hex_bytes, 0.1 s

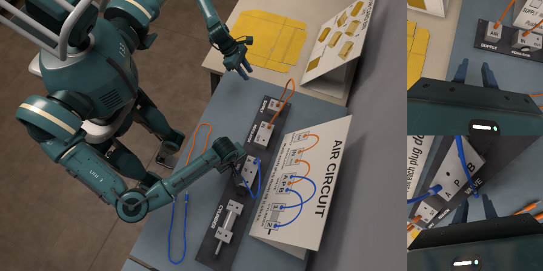R 57 928 332, 16 98 13, -82 21 -54, 32. L 133 866 697, 55 79 -26, -42 0 -91, 32. Base. Camera 1836, -5 90 44, 100 5 0

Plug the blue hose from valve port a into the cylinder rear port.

7F880185F7FC801818B50800800800800800800B68800800800
